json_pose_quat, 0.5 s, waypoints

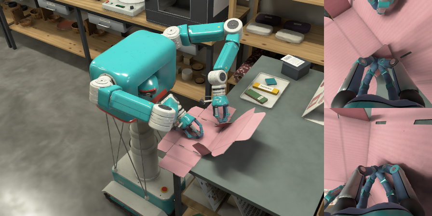R 404 -24 15, 77 2 -63, -53 56 -64, 0, tips 0 -8 122, 8 0 120, 0 3 117, -9 0 123. L 468 78 64, 40 -41 -82, -91 -7 -41, 1, tips 0 7 122, 8 0 122, 0 -8 121, -8 0 123. Base. Camera 1015 -1046 1206, -48 59 -65, 80 59 -6
{"right": {"position": [0.404, -0.024, 0.015], "rotation": [0.382, -0.430, 0.795, -0.194], "gripper": 0.000, "thumb": [0.000, -0.008, 0.122], "index": [0.008, 0.000, 0.120], "middle": [0.000, 0.003, 0.117], "ring": [-0.009, 0.000, 0.123]}, "left": {"position": [0.468, 0.078, 0.064], "rotation": [0.000, 0.666, -0.683, 0.301], "gripper": 0.001, "thumb": [0.000, 0.007, 0.122], "index": [0.008, 0.000, 0.122], "middle": [0.000, -0.008, 0.121], "ring": [-0.008, 0.000, 0.123]}, "base": [0.000, 0.000, 0.000]}

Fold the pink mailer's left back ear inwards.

{"right": {"position": [0.404, -0.025, 0.007], "rotation": [0.378, -0.430, 0.796, -0.195], "thumb": [0.000, -0.005, 0.121], "index": [0.009, 0.000, 0.120], "middle": [0.000, 0.009, 0.120], "ring": [-0.002, 0.000, 0.120]}, "left": {"position": [0.479, 0.057, 0.048], "rotation": [-0.042, 0.789, -0.572, 0.218], "gripper": 0.000, "thumb": [0.000, 0.004, 0.121], "index": [0.006, 0.000, 0.121], "middle": [0.000, -0.005, 0.120], "ring": [-0.002, 0.000, 0.120]}}
